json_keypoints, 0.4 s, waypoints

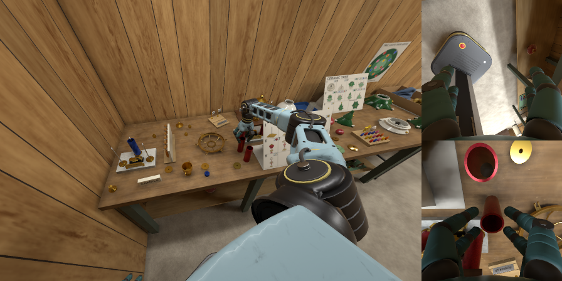R 434 -603 870, 0 0 -100, 50 87 0, 38, tips 19 -27 131, 19 27 131, -19 27 131, -19 -27 131. L 240 171 793, 11 -37 -92, 67 -65 34, 112, tips 19 66 131, 19 -66 131, -19 -66 131, -19 66 131. Base. Head -42 45. Camera 112 -56 1458, 53 -47 -71, -67 -74 0
{"right": {"points": [434.0, -603.3, 990.4, 419.6, -628.3, 870.4, 448.4, -578.1, 870.4], "thumb": [18.8, -27.1, 130.6], "index": [18.6, 27.0, 131.0], "middle": [-18.6, 27.4, 131.0], "ring": [-18.6, -27.4, 130.8]}, "left": {"points": [226.6, 215.7, 903.4, 284.0, 127.7, 815.5, 195.3, 213.9, 770.1], "thumb": [18.6, 66.1, 131.1], "index": [18.6, -66.1, 131.0], "middle": [-18.6, -66.1, 131.0], "ring": [-18.6, 66.1, 131.0]}, "base": [0.0, 0.0, 0.000], "head": [-0.731, 0.784]}

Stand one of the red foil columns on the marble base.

{"right": {"points": [433.7, -602.6, 976.2, 419.5, -628.5, 856.3, 448.7, -577.6, 856.2], "thumb": [18.5, -27.3, 131.3], "index": [18.6, 27.1, 131.0], "middle": [-18.6, 27.5, 131.0], "ring": [-18.6, -26.8, 130.8]}, "left": {"points": [226.3, 215.7, 903.4, 283.7, 127.8, 815.6, 195.1, 213.9, 770.1]}}
